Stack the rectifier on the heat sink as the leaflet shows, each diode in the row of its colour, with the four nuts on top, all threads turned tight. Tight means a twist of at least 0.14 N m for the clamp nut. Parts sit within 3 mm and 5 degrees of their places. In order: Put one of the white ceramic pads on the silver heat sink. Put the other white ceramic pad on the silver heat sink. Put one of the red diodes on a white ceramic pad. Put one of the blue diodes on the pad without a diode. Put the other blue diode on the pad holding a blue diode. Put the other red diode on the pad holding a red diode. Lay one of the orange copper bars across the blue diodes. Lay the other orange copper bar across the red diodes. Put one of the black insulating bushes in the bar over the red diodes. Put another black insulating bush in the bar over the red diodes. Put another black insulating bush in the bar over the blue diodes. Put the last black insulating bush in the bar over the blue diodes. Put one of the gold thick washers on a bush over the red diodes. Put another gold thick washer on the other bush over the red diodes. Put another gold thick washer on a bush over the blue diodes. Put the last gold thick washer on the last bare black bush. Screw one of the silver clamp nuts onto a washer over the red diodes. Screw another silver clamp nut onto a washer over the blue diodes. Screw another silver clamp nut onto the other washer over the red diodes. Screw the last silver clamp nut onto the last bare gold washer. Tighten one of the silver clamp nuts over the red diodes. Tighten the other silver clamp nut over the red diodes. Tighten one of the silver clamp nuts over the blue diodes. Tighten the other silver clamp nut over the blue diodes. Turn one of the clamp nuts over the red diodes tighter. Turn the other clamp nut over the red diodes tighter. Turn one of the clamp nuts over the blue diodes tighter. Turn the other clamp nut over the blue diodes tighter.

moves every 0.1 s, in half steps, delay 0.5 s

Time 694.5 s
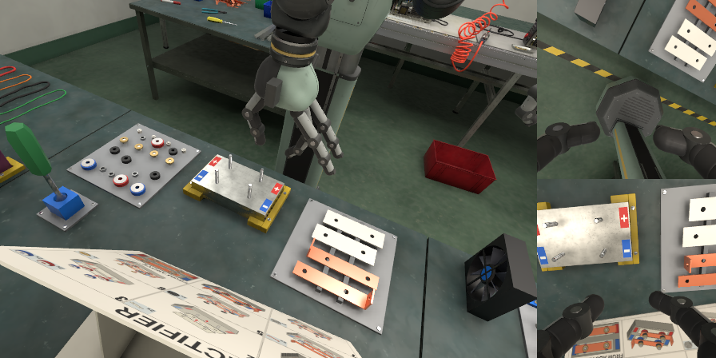C546 R515574339500600500590500456039t500471645i523603629m500528647r477603629e481485405 L625557344477597499403477500041t500530629i523398629m500471631r477398629e676480412

L439560496523474512500e499578448
L430558495524476509500e490572441
L423554498525478507500e481568436
L421548499523480503500e473560431
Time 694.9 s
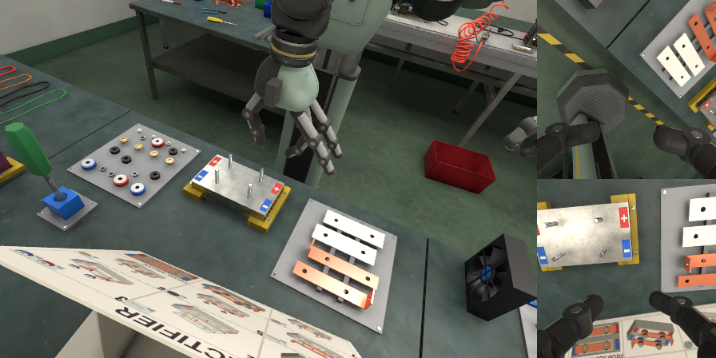C546 R515574339500600500590500456039t500471645i523603629m500528647r477603629e481485405 L622570342462593502411465471041t500530629i523398629m500471631r477398629e683497408

L419540500521484498500
L418536501519486494500
Re504504498 L423534503518488490500e451524427
L428526500513488486500e449508431
